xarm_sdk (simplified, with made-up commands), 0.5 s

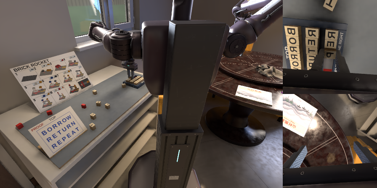R 399 -467 279, 0 0 -100, 0 100 0, 110. L 547 225 56, 0 0 -100, 58 82 0, 25. Base. Camera -552 161 582, 84 -2 -53, -3 -100 -1
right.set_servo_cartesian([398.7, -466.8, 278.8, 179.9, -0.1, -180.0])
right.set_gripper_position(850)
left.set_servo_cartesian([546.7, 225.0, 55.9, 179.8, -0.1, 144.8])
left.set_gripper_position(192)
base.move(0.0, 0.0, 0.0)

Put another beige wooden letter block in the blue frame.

right.set_servo_cartesian([398.9, -466.9, 278.6, 180.0, -0.1, -180.0])
left.set_servo_cartesian([543.7, 226.3, 46.7, 179.8, -0.1, 144.9])
left.set_gripper_position(308)
base.move(0.1, -0.1, 0.0)
